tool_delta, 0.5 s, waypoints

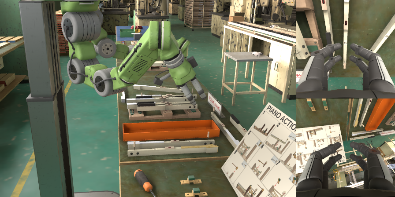R 159 324 930, 50 82 29, -17 -24 96, 22, tips 18 -19 146, 18 19 146, -18 19 146, -18 -19 146. L 204 551 1763, 0 100 0, -6 0 100, 21, tips 19 19 147, 18 -19 147, -18 -19 147, -18 19 147. Base. Camera 634, 0 34 94, 100 0 0

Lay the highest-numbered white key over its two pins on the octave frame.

R500499500500500500499t500500500i500500500m500500500r500500500 L500499548500499500501t500500500i500500500m500500500r500500500 B500500500
